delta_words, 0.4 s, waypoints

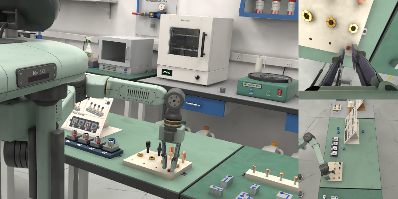R 108 534 1315, -1 100 0, 94 0 -33, 21. Base. Camera 584, 1 22 98, 100 -7 0

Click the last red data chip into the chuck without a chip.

R down 10 away 1 tipaway 0 close 21 B500500500
